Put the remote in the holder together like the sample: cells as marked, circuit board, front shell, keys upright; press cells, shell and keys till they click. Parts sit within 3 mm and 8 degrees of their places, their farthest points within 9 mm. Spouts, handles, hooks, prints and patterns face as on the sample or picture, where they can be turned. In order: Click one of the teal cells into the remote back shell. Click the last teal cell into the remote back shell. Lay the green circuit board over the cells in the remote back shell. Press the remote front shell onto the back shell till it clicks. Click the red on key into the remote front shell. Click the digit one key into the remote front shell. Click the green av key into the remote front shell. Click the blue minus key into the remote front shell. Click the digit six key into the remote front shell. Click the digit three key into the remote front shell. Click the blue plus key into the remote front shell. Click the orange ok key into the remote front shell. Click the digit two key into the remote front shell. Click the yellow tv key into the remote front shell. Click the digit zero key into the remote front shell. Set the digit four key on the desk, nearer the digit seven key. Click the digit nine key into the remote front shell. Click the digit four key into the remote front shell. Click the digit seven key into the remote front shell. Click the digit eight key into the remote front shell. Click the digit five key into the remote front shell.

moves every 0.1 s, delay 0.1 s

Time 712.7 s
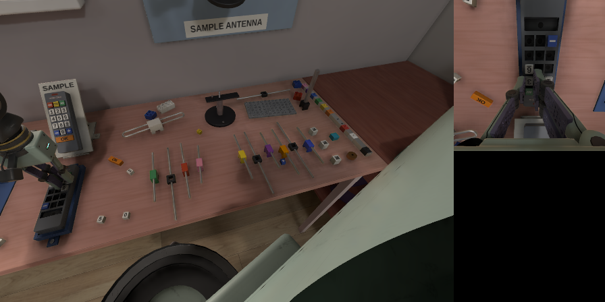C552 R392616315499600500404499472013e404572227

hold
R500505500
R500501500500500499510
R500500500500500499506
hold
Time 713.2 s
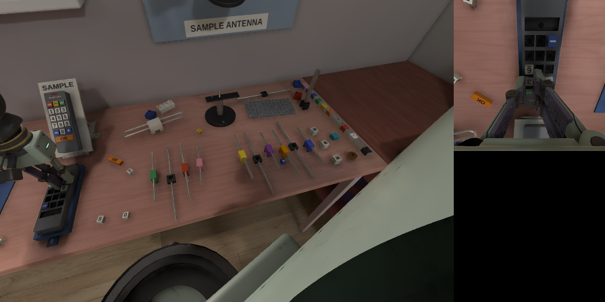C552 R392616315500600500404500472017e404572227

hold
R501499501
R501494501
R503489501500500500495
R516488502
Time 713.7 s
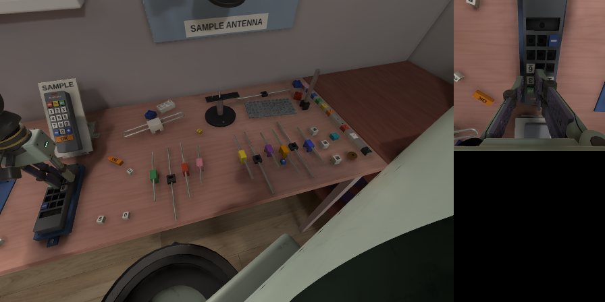C552 R393613315500600500404500472014e404571227

R533490504
R549494507
R559498508
R563500508
R564500509
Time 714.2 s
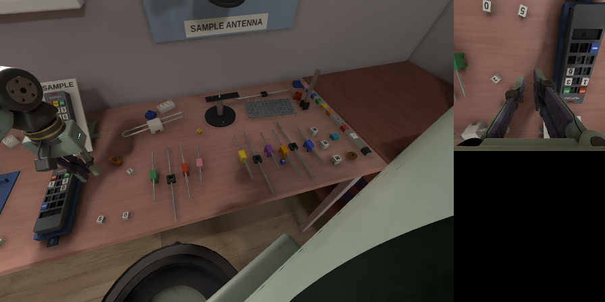C552 R421611319499600500404500472014e404567231

R565500510
R563501509
R565501509
R565500509
R566499509
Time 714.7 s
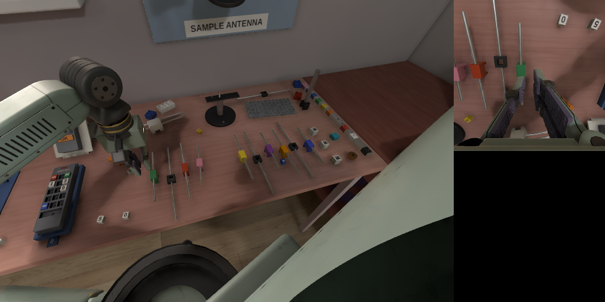C552 R455611324499600500404499472014e404562248

R565500510e510483548
R563500510
R563500509
R565500509
R564500509
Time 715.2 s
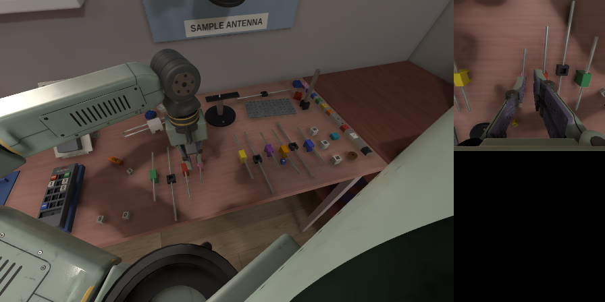C552 R489611329499600500404499472014e413552276

R564500510e533498561
R564500510e536504560
R564500510e543499555
R565500509e548498551
R563500509e549510549
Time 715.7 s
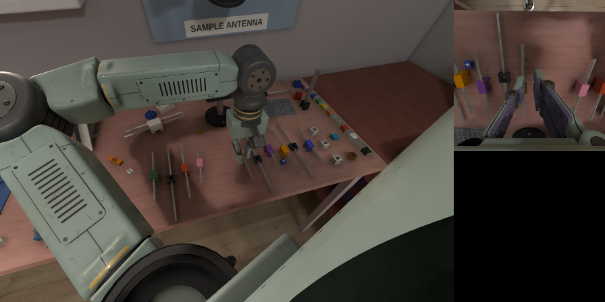C552 R523611334499600500404499472014e434551306

R562501509e551510543
R554503508
R544506506
R525510504
R509512503
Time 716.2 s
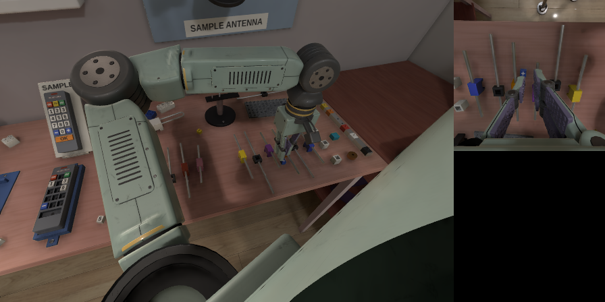C552 R545614337499600500404499472014e456553322

R501508501
hold
hold
hold
hold
hold
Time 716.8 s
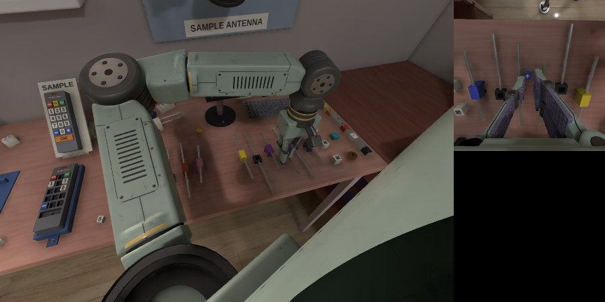C552 R545616337500600500404500472014e456554323

R499504501500501500486
R499508501
R500512500500500500500
R500513500
R500511500
R500507500
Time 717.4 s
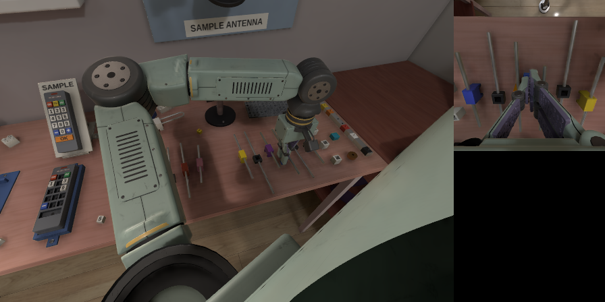C552 R545621338500600500404500472000e456557323

R500504500
R500504500
hold
R500502499
R501502495
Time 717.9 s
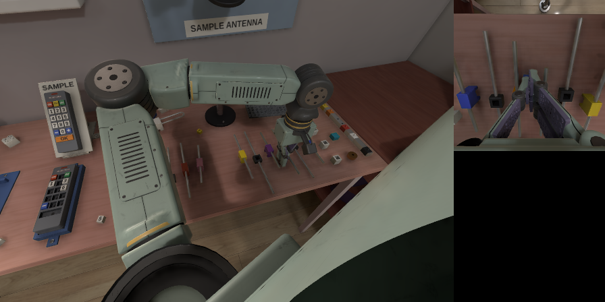C552 R545622338500600500404500472000e456557324

R502502491
R503502487
R503502486
R503502485
R503502485
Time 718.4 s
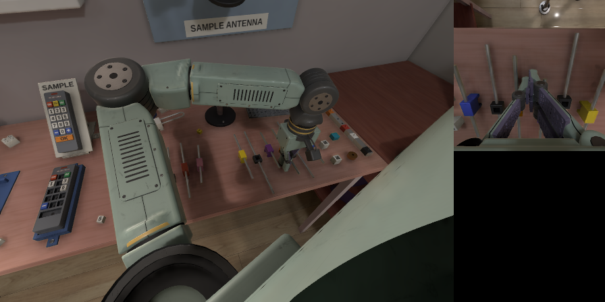C552 R546622332500600501404500472000e456556324

R503502485
R503502485
R501500486
R498499487
R494500489
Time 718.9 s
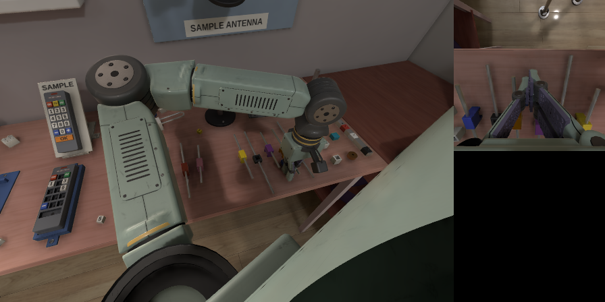C552 R547623323500600500404500473000e457555323

R493500492
R495500496
hold
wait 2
R500497500
R500494500
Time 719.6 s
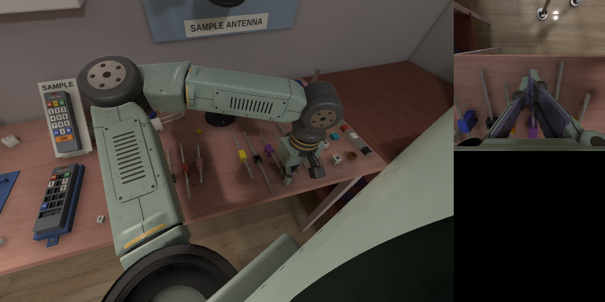C552 R545623322500600500404500472000e455555322

R500492500
R500491500
R501487500500501500500
R502484501500503500524
R503488501500505500500
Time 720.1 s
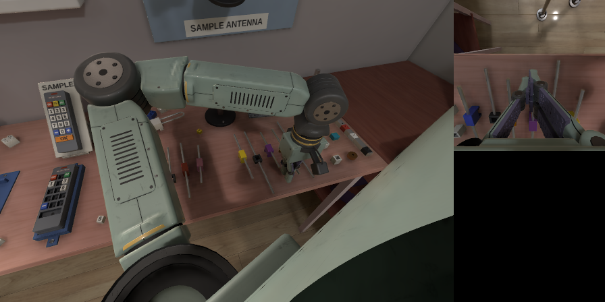C552 R545617322500600500404500473000e455553322

R503494501500506500500
hold
R501500500
hold
hold
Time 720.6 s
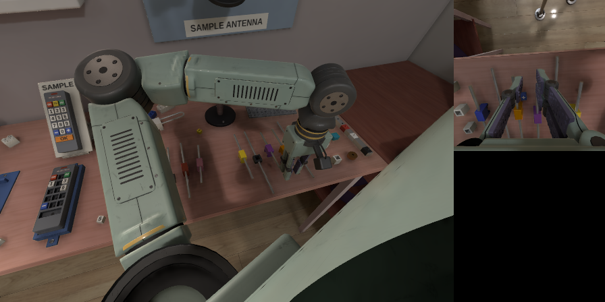C552 R546615322500600500402500479024e456553322

hold
R499500506497499500476
R499500514493498499500
R498500526487497497500
R498501535482496495500
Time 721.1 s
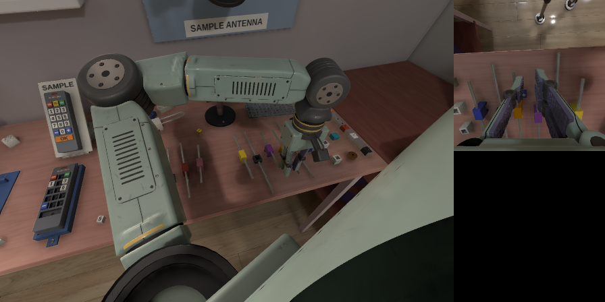C552 R546614328502600490403500477012e455557323

R498507534483496496500
R499513524488497497500
R499515512
R499514504
R500508500
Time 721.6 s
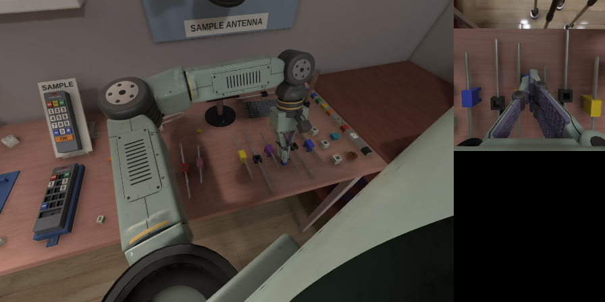C552 R545621339508596472404500472000e455567326

hold
R500500500500500500500
hold
R500501500
hold
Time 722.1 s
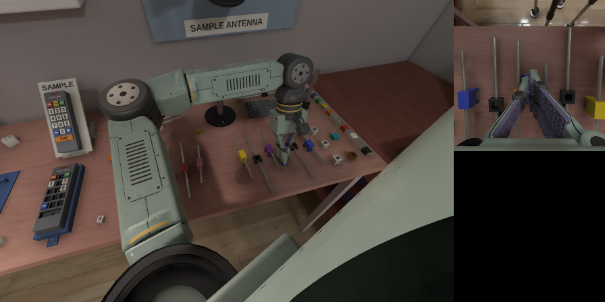C552 R545621339508596472404500473000e455567326

R500502500
R500503500
R500504500
R500503500
R500500500
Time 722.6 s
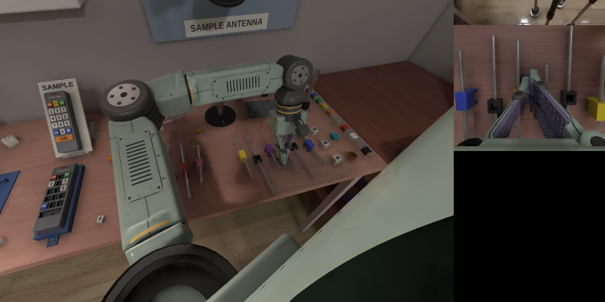C552 R545622339508596472404500473000e455568326

hold
hold
hold
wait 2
R501500496
R501500491
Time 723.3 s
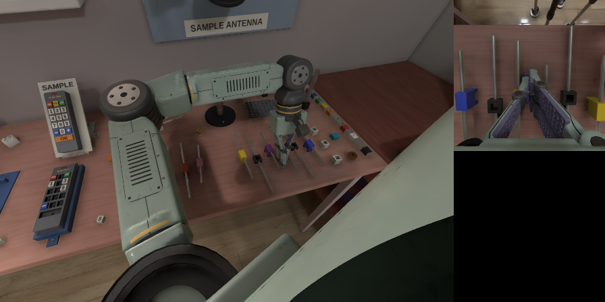C552 R545622338508596472404500472000e455568326

R502501488
R503501486
R503502485
R503503485
R503503485
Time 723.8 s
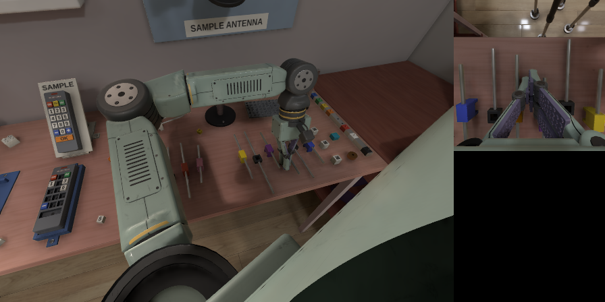C552 R546622332508596473404500472000e454567325

R503503485
R501503485
R498504485
R495504487499500500500
R494505490
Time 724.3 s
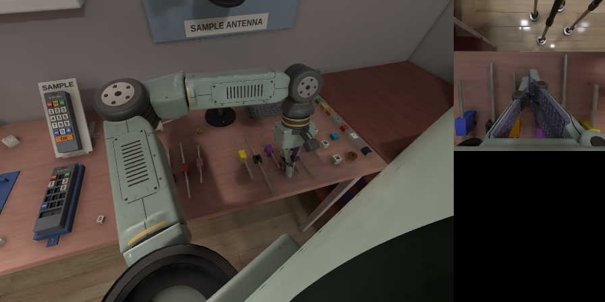C552 R546622325508596473404500472000e453567324

R495503496
hold
hold
hold
R500496500
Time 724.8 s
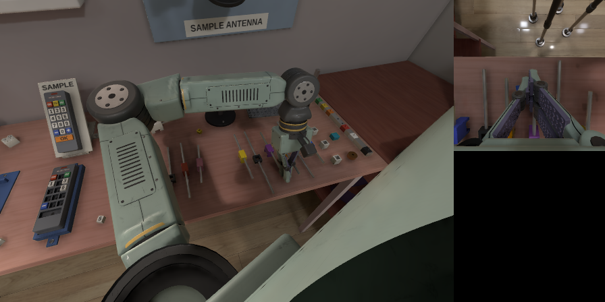C552 R545622324508596472404500472000e451567324

R500489500500499500500
R501479500500496500500
R501474501501492501537
R502482502504479502500
R504493501506466503500
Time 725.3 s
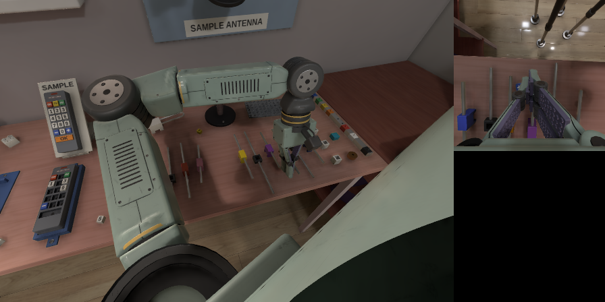C552 R545613324511597476409500458005e450561322

R504500501506460504500
R503501502505459505500e497478491
R503501502504458505500e501485495
R503500501504458506500e506495501
R503500501503459507500e512505508
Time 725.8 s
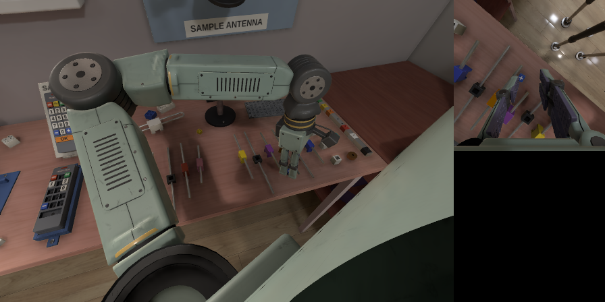C552 R547613325512599495462500408037e450551318

R503500502501459507500e514503509
R503501501500459507500e516502509
R503501501500461507500
R502503500499471505500e514495504
R501503500499482503500e508503505
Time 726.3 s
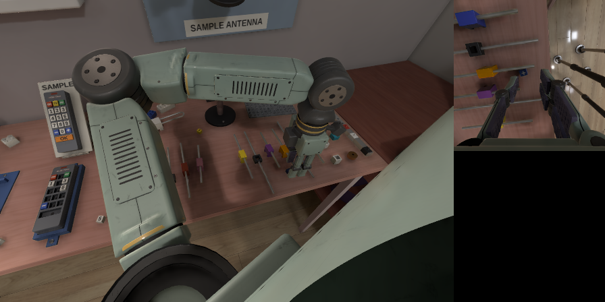C552 R548613325502600500525500403037e457550322

R500503500500492501500
hold
hold
R502505501500503500505
R503511503500505500500
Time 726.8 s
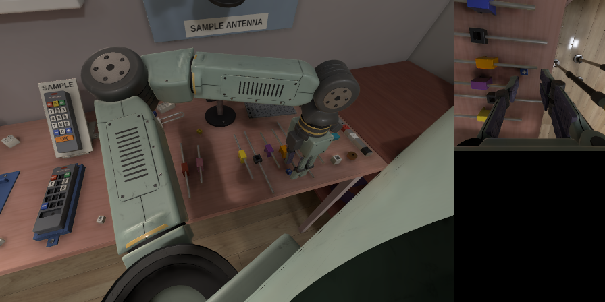C552 R549615325500600500536500407037e458552323

R502516502500504500500
R501517500
R501514497
R502508495
R502503493
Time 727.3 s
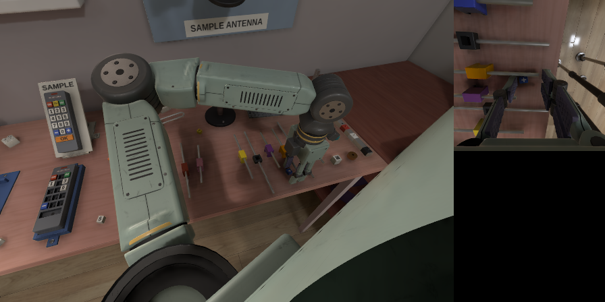C552 R550622325500600500531500405042e459555325

R502501492
R502500494
hold
hold
R499500500500500500467
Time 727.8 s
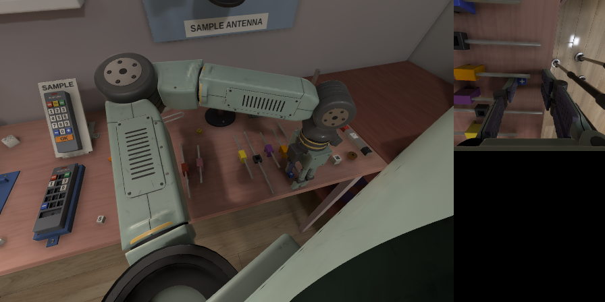C552 R551623323500600500531500405042e460555325

hold
R500500500
hold
hold
hold
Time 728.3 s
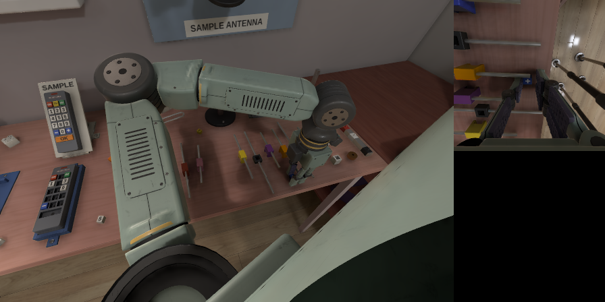C552 R550622323500600500531500405015e460555325

hold
hold
R500500500500500500493
hold
hold
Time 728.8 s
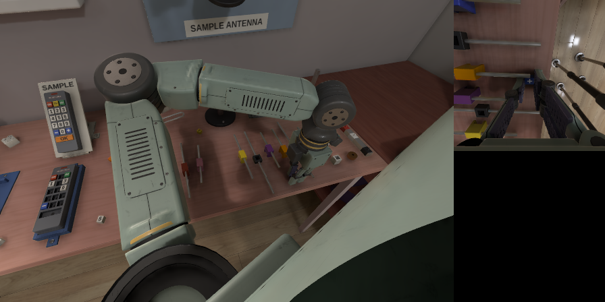C552 R550623323500600500531500405015e460555325

hold
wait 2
R500493500
R499485500
R496472500500498500500
R489464500499493500500
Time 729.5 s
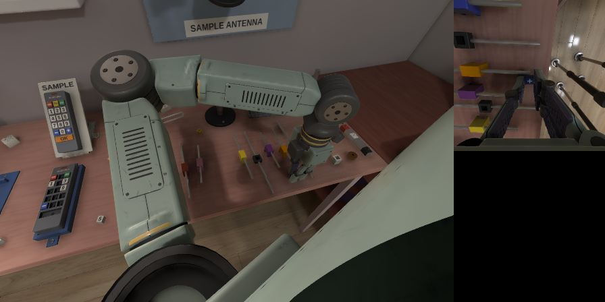C552 R549614322500600500533500406015e459552323

R467473500499481500500e469496483
R446489499500469500500e448511476
R433499499500463500500e438511464
R431501499499461501500e439503453
R432501499499461501500e444499445
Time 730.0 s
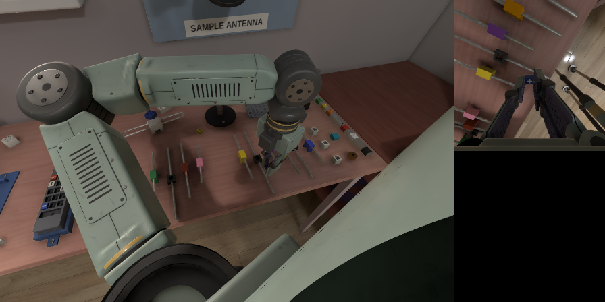C552 R519609322501600500580500440015e433553307

R431501499499460501500e448500439
R431500497500460501500e454500434
R430500496500460501500e460502430
R431501494500461501500
R432501493499461501500
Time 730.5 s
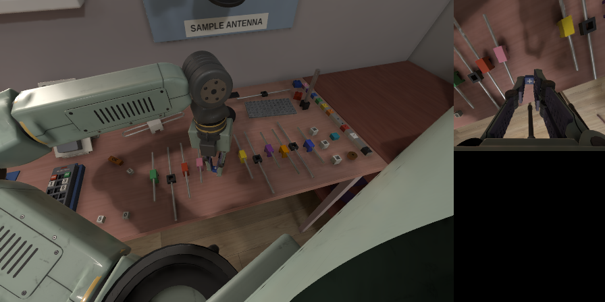C552 R487609320501600501600499500015e411554272

R431500490499460501500
R431500488500460501500
R432500486500460501500
R433501485500460501500e501503439
R432501484500460501500e505504446
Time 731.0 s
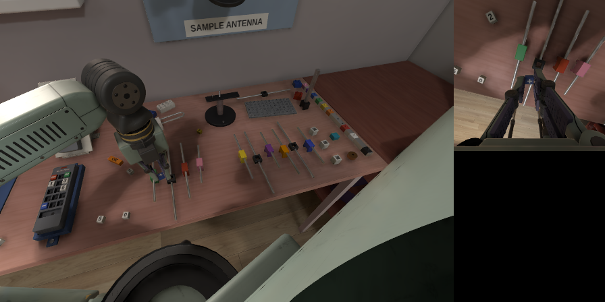C552 R451609314500600500574500567015e406556235

R434501484500461500500
R433500484500461500500
R433500483499461501500
R434500483499462501500
R435501484499462501500
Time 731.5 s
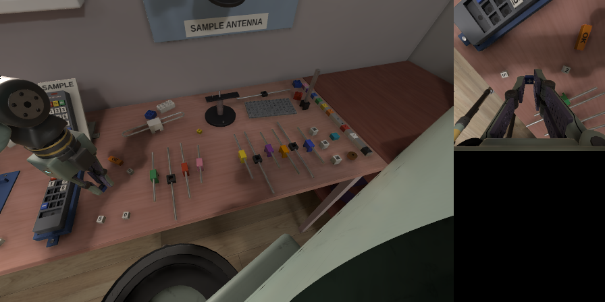C552 R413609304501600500505500600015e411556215

R443501486500466501500
R455503489500474501500
R472507494500484501500
R488511498500493501500e498507499
R496509500
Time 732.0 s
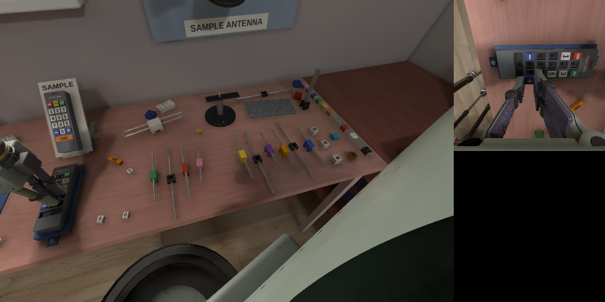C552 R397612299500600500472500596015e412556211

hold
hold
hold
R500502500
R500504500
R500505500
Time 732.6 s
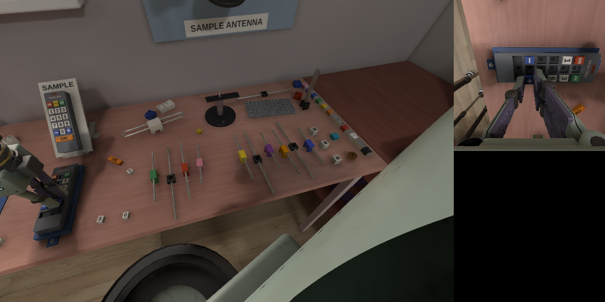C552 R397613299500600500472500596015e412557211

R500505500
R500505500
R500506500
R500506500
R500506500
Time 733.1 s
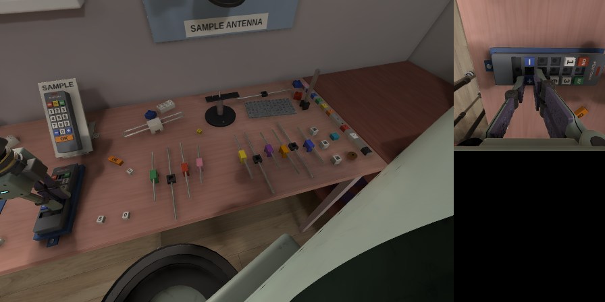C552 R396616300500600500472500596015e412558211

R500508500
R500509500
R500510500
hold
hold
R500504500499500500500
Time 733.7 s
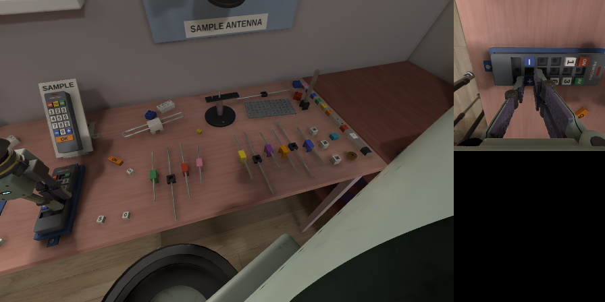C552 R396616300500600500472500596015e411559211

R500500500499500500510
R500500500500500500506
hold
hold
R500499500
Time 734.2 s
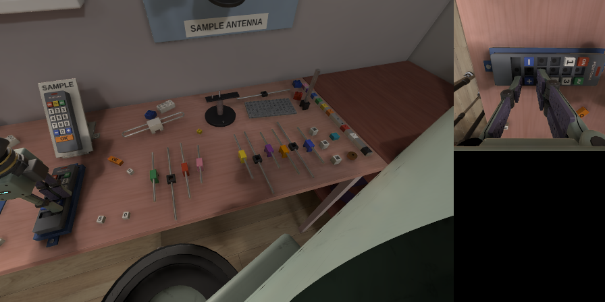C552 R397616299500600500472500596025e412558210

R500494500
R501489503500501500500
R506488514500507500504
R512491527500514500500
R519495541500521500500
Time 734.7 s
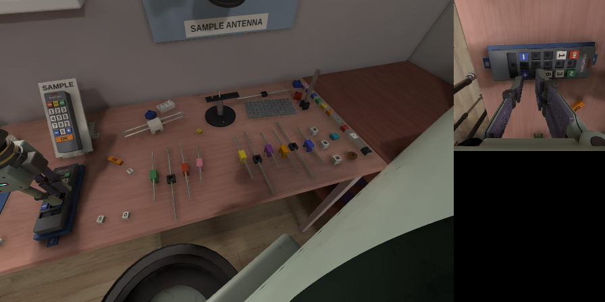C552 R400611307500600500486500599026e411556216

R524498550500526500500
R526500554500528500500
R524501553500527500500
R521502546500524500500
R517504536501519500500
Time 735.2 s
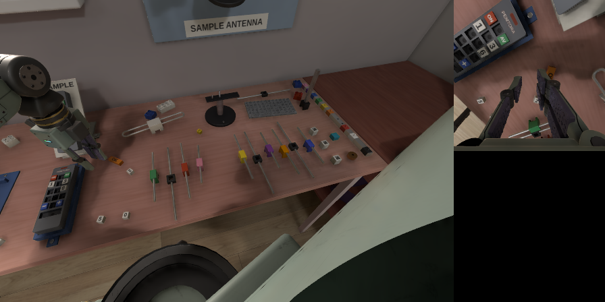C552 R411611332500600499529501596026e405557242

R511507522501511500500
R505510510501505500500
R501507503
hold
hold
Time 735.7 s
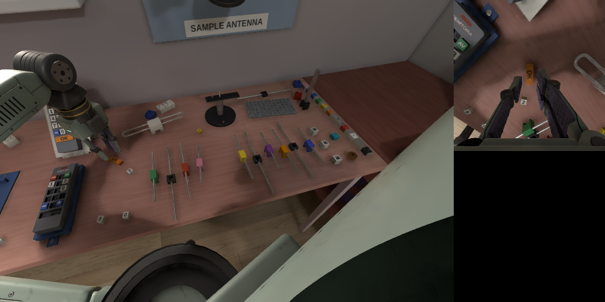C552 R414615338500600500539500592026e405559248

R500505500
R500510500e498509500
R499515500
R499517500
R500514500
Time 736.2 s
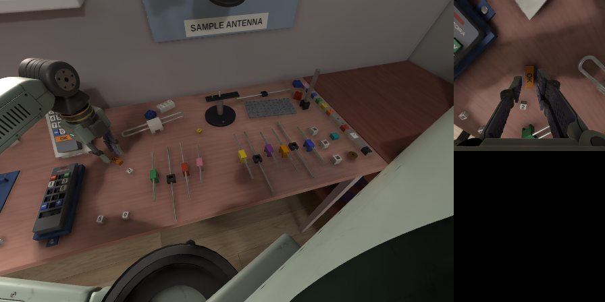C552 R414621338500600500539500592026e404562248

R500509500
R500504500
hold
hold
R500500500500500500483
hold
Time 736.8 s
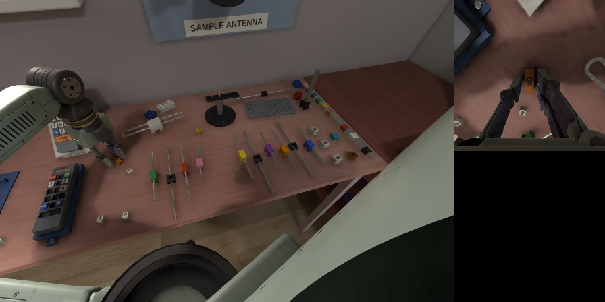C552 R414622338500600500539500592026e404563248

hold
hold
hold
hold
R500500500500500500493
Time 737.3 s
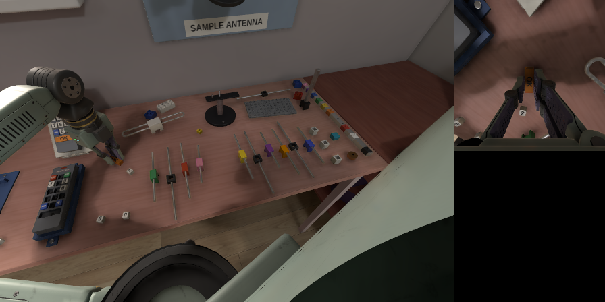C552 R414622338500600500539500592015e404563248

hold
hold
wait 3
R500494500
R500486500
R499474498
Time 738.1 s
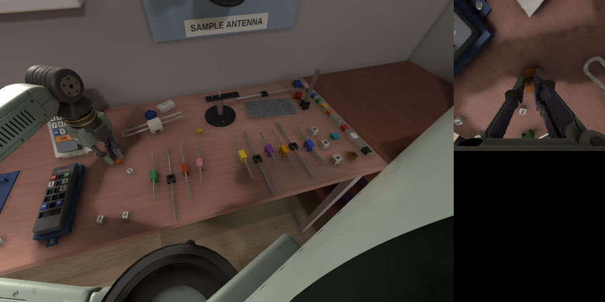C552 R414618338500600500539500592015e404562248

R497467494500497500500
R489472475500489500500
R480486456499481499500
R474495445500476499500
R474499444500475500500
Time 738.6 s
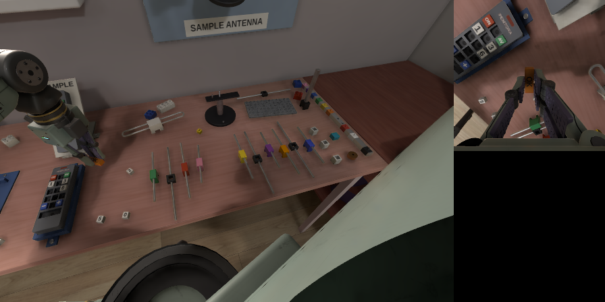C552 R405609319500600501512499599015e407556232

R473500442499474500500
R474500444499475500500e514502451
R478502452499479500500e514503458
R483504462499484500500
R490508478499490500500
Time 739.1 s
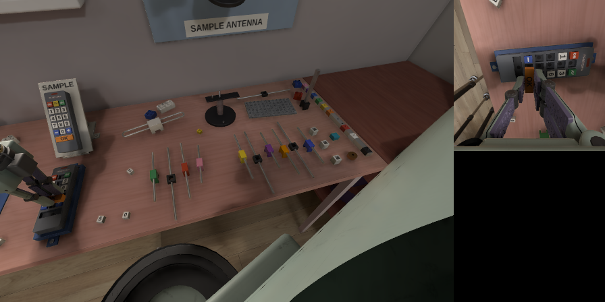C552 R394610294500600500474500596015e414556207

R495510491
R499508499500499500500
R500503500
hold
hold
